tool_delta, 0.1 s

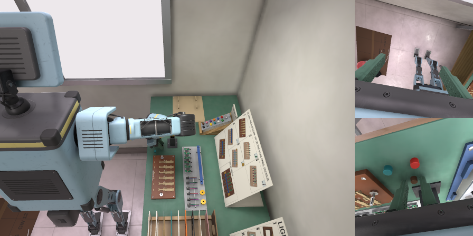R -89 1127 718, 47 88 1, -2 0 100, 24. L -802 671 900, 0 100 0, 100 0 2, 110. Base. Camera 1146, 0 77 64, 100 0 0

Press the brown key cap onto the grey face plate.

R501501503500500500500 L500500500 B500500500
